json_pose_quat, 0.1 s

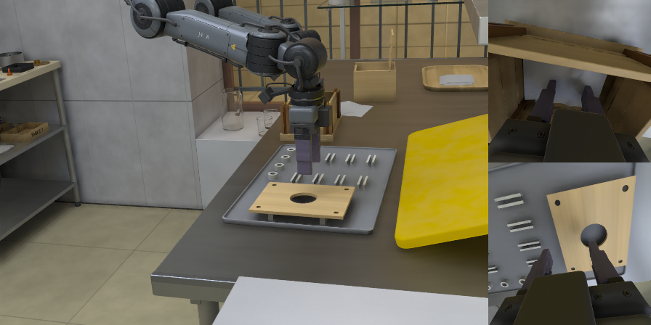R 578 -374 87, 0 0 -100, 5 -100 0, 62. L 441 86 32, 1 0 -100, 10 -99 0, 44. Base. Camera 920 -1506 523, -37 86 -34, 93 37 -7
{"right": {"position": [0.578, -0.374, 0.087], "rotation": [0.002, 1.000, 0.025, 0.001], "gripper": 0.062}, "left": {"position": [0.441, 0.086, 0.032], "rotation": [0.001, -0.999, -0.052, -0.003], "gripper": 0.044}, "base": [0.000, 0.000, 0.000]}

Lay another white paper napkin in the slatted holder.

{"left": {"position": [0.439, 0.086, 0.031], "rotation": [0.001, -0.999, -0.052, -0.001], "gripper": 0.045}}
